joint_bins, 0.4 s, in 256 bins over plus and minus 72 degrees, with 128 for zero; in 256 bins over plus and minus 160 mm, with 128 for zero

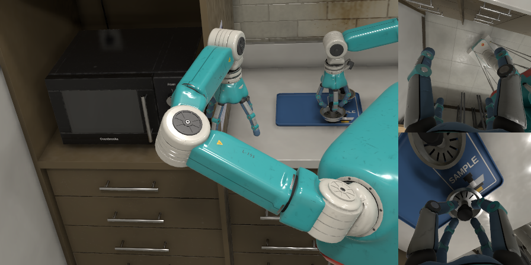R joints 62 86 -68 109 93 -79 -91, 411 -420 73, -1 -1 -100, -62 78 0, 37, tips 0 -25 123, 25 0 123, 0 25 123, -25 0 123. L joints 108 48 -70 97 -65 99 -14, 405 108 305, 0 0 -100, 0 -100 0, 126, tips 0 73 123, 73 0 123, 0 -73 123, -73 0 123. Torso joints 488. Base. Camera -323 985 1073, 57 -59 -57, -76 -64 -9

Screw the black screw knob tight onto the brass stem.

127 128 128 128 127 128 37 70 128 129 128 125 128 128 128 125 127 130 128 128 127 128 128 129 128 127 128 255 128 128 128 128 128 128 128 128 128 128 128 128 131 128 128 128
